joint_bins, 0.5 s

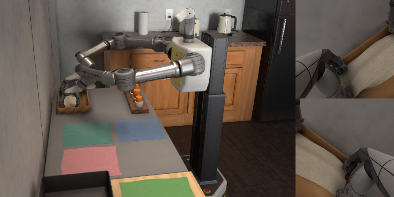R joints 75 56 -81 78 -123 45 -125, 770 -244 25, 11 0 -99, 99 0 11, 53, tips 13 16 133, 25 85 135, 6 85 135, -11 84 131. L joints 80 23 -72 64 -136 64 -114, 770 -40 25, 11 0 -99, -99 0 -11, 56, tips 12 -12 133, 24 -85 135, 6 -84 136, -11 -84 131. Torso joints 635. Base. Camera 728 1896 853, -21 -90 -38, -98 21 3

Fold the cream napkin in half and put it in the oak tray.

128 131 128 135 125 130 133 50 131 156 125 127 118 127 128 124 127 128 126 128 128 130 127 135 127 131 132 84 129 118 129 128 129 128 128 128 128 128 128 128 128 128 128 128
